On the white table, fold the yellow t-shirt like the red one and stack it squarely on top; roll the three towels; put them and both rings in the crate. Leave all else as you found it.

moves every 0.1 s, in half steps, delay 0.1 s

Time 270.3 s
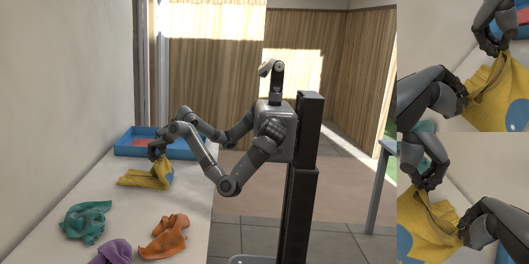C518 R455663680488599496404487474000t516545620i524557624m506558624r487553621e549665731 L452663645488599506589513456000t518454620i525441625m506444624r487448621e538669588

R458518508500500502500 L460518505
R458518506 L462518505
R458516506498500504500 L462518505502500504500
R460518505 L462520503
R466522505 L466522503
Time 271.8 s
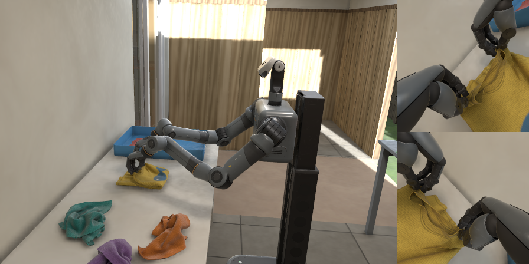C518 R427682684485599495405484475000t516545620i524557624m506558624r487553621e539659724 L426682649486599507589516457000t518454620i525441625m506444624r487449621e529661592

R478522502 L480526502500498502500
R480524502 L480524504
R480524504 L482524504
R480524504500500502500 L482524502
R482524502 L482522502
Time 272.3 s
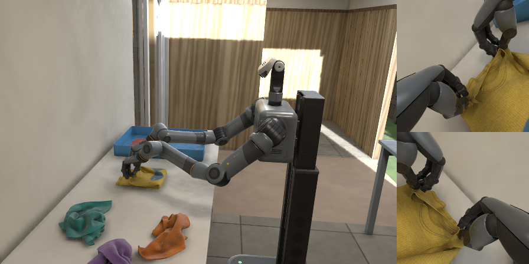C518 R421689685484599496405483474000t516545620i524557624m506558624r487553621e536657721 L420689650485599507589517458000t518454620i525441625m506444624r487449621e526659594

R490514501 L488512501
hold
hold
L502500500
hold
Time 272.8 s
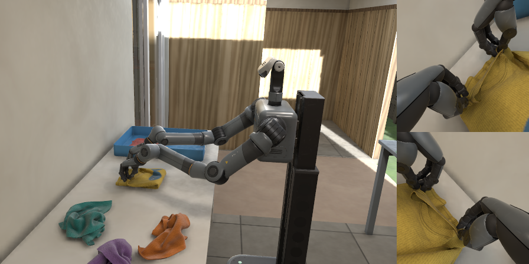C518 R419692685483599496405483474000t516545620i524557624m506558624r487553621e535656720 L417692650484599507589517458000t518454620i525441625m506444624r487449621e525658596

hold
R498502500
R498502502 L498500500
hold
hold
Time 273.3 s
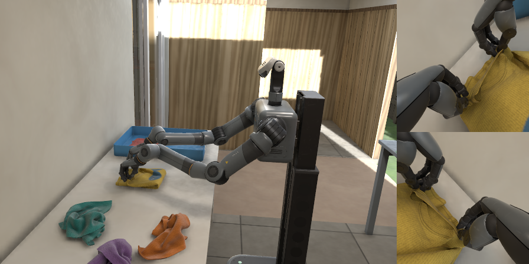C518 R418692686483599496405483474000t516545620i524557624m506558624r487553621e535656720 L417692650484599507589517458000t518454620i525441625m506444624r487449621e525658596

L500500502
hold
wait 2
L502500500
R504500500 L504500500 B502500500
R510500499 L508500497 B504500500
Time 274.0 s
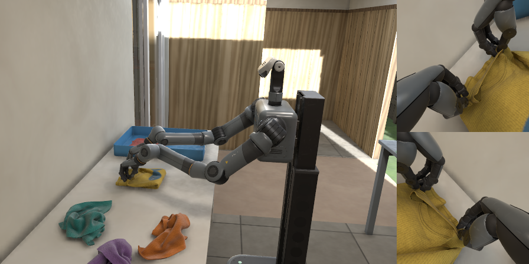C518 R418692686483599496405483474000t516545620i524557624m506558624r487553621e535656720 L417692650484599507589517458000t518454620i525441625m506444624r487449621e525658596

R512500499 L512500497 B506500500
R514500499 L516502499 B508500500
R520500498 L520500498 B510500500
R524500496 L524502498 B512500500
R526500496 L526500498 B513500500
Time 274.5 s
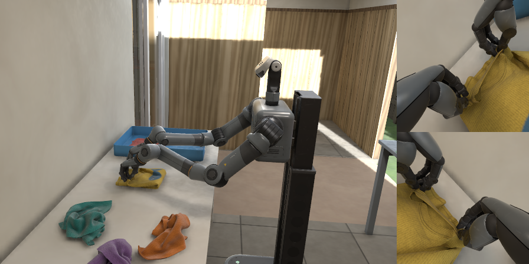C518 R419692686483598496405483475000t516545620i524557624m506558624r487553621e534658722 L417692650484598507589517458000t518454620i525441625m506444624r487449621e524661594

R526502498 L526500498 B514500500
R528502498 L528500498 B515500500
R530500497 L532502497 B516500500
R532500497 L532500497 B516500500
R532500497 L530500497 B516500500
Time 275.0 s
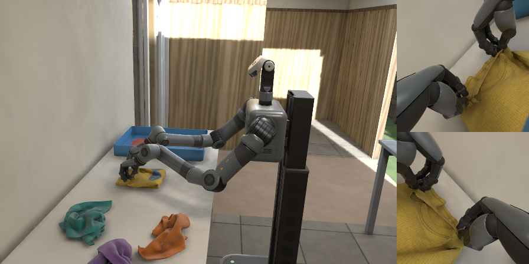C518 R418692686483598496405483475000t516545620i524557624m506558624r487553621e532663725 L417692650484598507589517458000t518454620i525441625m506444624r487449621e522666592

R532500497e521512516 L532500499 B516500500
R530500497 L530500499 B515500500
R528500498 L528500498 B514500501
R526500498 L526500498 B513500501
R522500498 L522500498 B512500500
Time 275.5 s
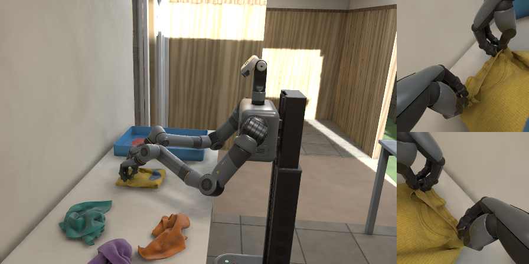C518 R418692685483598495405483475000t516545620i524557624m506558624r487553621e530667729 L417692650484598507589517458000t518454620i525441625m506444624r487449621e520670590

R518500496 L520500498 B510500500
R516502499 L516500499 B508500500
R514500499 L514500499 B507500500
R510498499 L510498499 B505500500
hold
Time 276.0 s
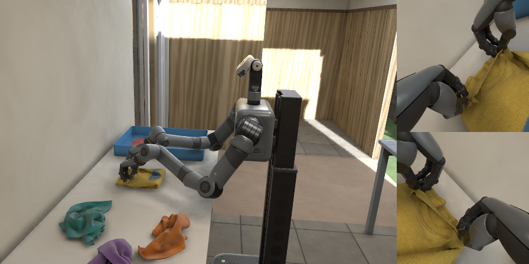C518 R418692685483598495405483474000t516545620i524557624m506558624r487553621e528669731 L417692650484598507589517458000t518454620i525441625m506444624r487449621e518672588

hold
hold
hold
R500500500
hold
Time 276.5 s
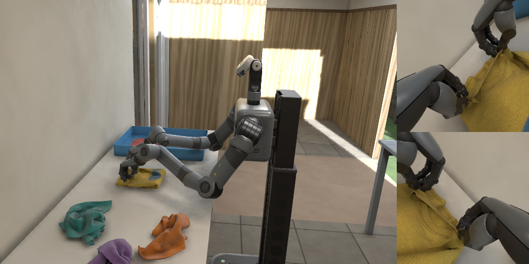C518 R418692685483598495405483474000t516545620i524557624m506558624r487553621e528669731 L417692650484599507589517458000t518454620i525441625m506444624r487449621e518672588

R500502500 L498502500500500498500
R500506500502502496500 L494506502498498496500
R500510500501506492500 L490510503498496494500
R500512498501506492500 L488512503497496492500
R500512498503504492500t504520491i499485494m500492497 L488510503497496492500t503478489i498520492r500499500
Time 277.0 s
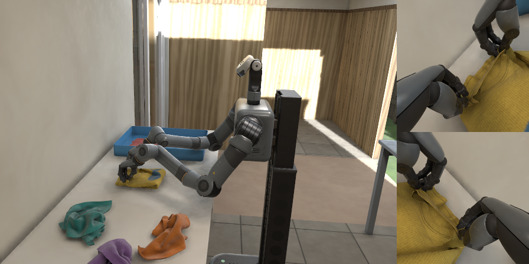C518 R418694686487599496404486477000t516545620i524557624m506558624r487553621e527669730 L415693650488599505591514460000t518454620i525441625m506444624r487449621e516671590

R496506498t503513495i499489496m500494498 L490504503t502488495i499514495m500505498r500498500
R494502499t502511496i499490497m500495499 L492502501t500503501i500504498m500499500r499494500
R494502501t502504499i499494498m500497499r500502500 L494502501t499511503i500500499m500497501r499493500
R494502501t501493502i500500499m500501500r499506500 L494500502t499514504i500498500m500494501r499492500
R492500501t501488502i500504500m500503500r499508500 L494500502t500513503i500496501
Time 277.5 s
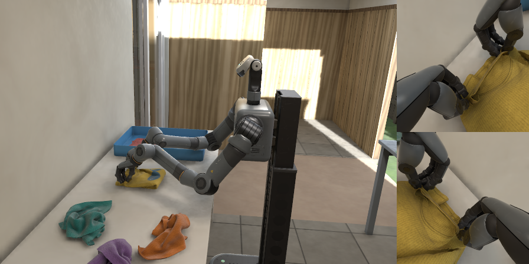C518 R417695685490599498403490478000t516544621i524558625m506558625r487554621e525668729 L413695651490599504591511461002t517460622i524442624m506442624r486442621e513670592

R492500501t500488502m500504500 L492500503t500512501i500495500m500496500r500495500
R494500501t500489501i500505501m500505500r500505500 L492502501t500509500i500497500
R492500499t500494500r500503500 L492502501t500507500i500498500m500498500
R486500499i500503500m500503500r500503500 L488502503i500498500m500498500r500498500
R482500500t500497500i500503500m500503500r500503500 L484500505t500503500i500498500m500497500r500498500
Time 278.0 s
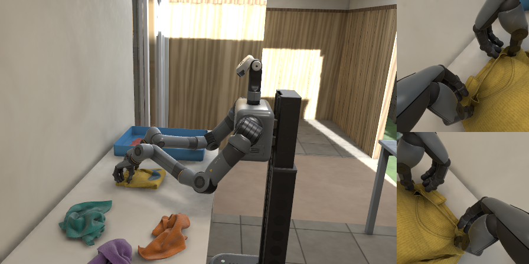C518 R415695685490599498403490478017t517530623i525563625m506563624r486563621e524667728 L411695652490599504591511461022t517475624i525437625m506437625r486436621e512669593

R482500500t500499500m500502500 L480500506m500498500e482486502
R482500500t500498500i500502500m500502500r500503500 L480500506i500498500m500498500r500498500e480484498
R480502500 L480500504
R480500500t500498500i500502500m500502500r500502500 L482502504i500498500m500498500r500498500
R482500500 L482500505t500499499i500498500r500498500
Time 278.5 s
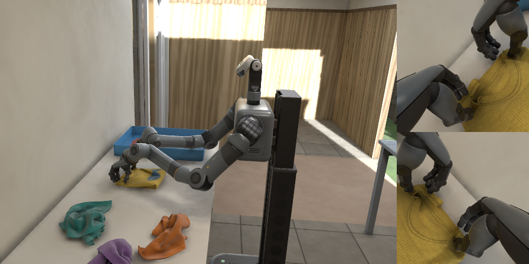C518 R409695685490599498403490478022t517527623i525566625m506566624r486567621e520665726 L406695653490599504591511461027t517478624i525434625m506434625r486434621e508665593

R482500502t500497500i500503500m500502500r500502500 L480500506t500500499i500497500m500497500r500498500
R480498500i500502500 L480500506t500499499i500498500m500498500r500498500e482484504
R480500500t500497500i500502500m500502500r500502500 L480500504t499500500i500498500m500498500r500498500e482482500
R480500500m500502500 L480500504
R486494501500502500500t500496500i500504500m500505500r500504500 L484496503500500498500t499504500i500496500m500496500r500496500
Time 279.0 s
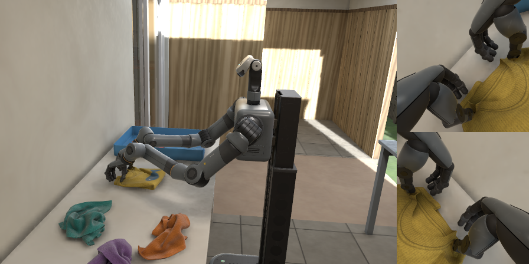C518 R404695685490599498403490478029t517524623i526569625m506569625r485569621e516662724 L401695654490599504591511461030t517477623i526431625m506431625r485431621e503662595

R497480506500504496500r500504500 L494482499498496496500t500504500m500496500
R507468513499506492500t500496500i500504500m500504500r500504500 L501468492498494494500t500504500i500496500m500495500r500495500
R511462515501506492500t500495500i500505500m500504500r500505500 L503462490497494492500t501504500i500495500m500495500r500495500
R511462513501506492500 L501462490497494490500
R511464513503506490500t500494500i501506500m500505500r499506500 L501466490495494490500t500505500i501494500m500495500r500495500
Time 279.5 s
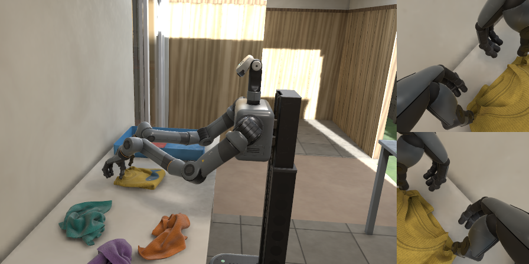C518 R405689688495600499402495482041t517518623i526575625m506575625r485576621e513659724 L400689653496600502593505464042t517483623i526425625m506424625r485424621e500658596

R509470513501506492500m500504500 L501470492495494492500i500496500
R505484508
R502494502500500498500
L500500500
hold
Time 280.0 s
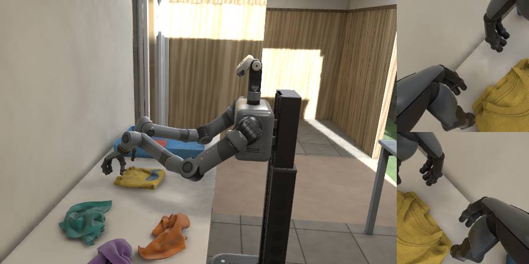C518 R406684690500600500401500485050t517513623i527580625m506580625r484581621e512657725 L400684651500600500594500467050t516487623i527420625m506420625r484420621e498655597

R502504498502500498500r500499500 L502502500500500498500i500499500m500499500r500499500
R506512496502500496500 L506510499500500496500
R510518495501500492500 L508516499497500492500t500501500i500499500m500499500r500498500
R512522495501500490500 L510520499497500490500i500499500m500499500
R510520495501500492500t500501500i500499500 L510518501497500492500t500502500i500498500m500498500
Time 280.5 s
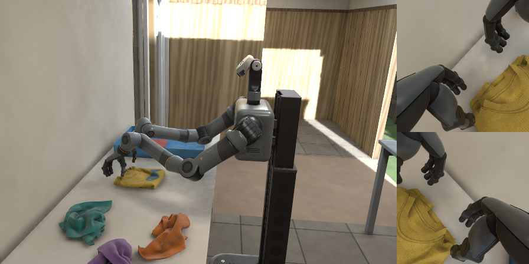C518 R408687689504600501401504485050t517513623i527580625m506580625r484580621e512657725 L401686651504600499594496467052t516487623i527419625m506419625r484419621e498655597

R510520495501500492500 L512520499497500492500
R511520493501500490500m500499500 L512520499497500490500t500502500r500499500
R511520493501500490500 L510520499497500490500m500499500e494494499
R510520495501500492500 L508518499497500492500r500499500e494494495
R506516498 L504516498498500496500
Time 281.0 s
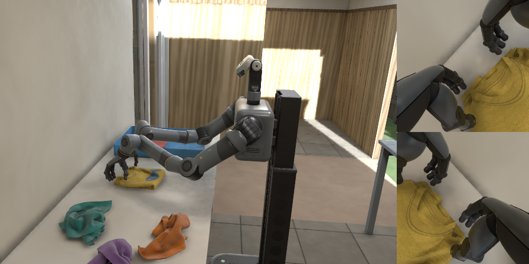C518 R411692688513599502402513485049t517514623i527579625m506579625r484580621e511657723 L405692651512599496594487467056t516489623i527418625m506417625r484418621e497655598

R502514500 L502512500
R500512500 L502512500e499498494
R500512500 L500512500e499498492
R500512500 L500512500e500500496
R500514500 L500512500
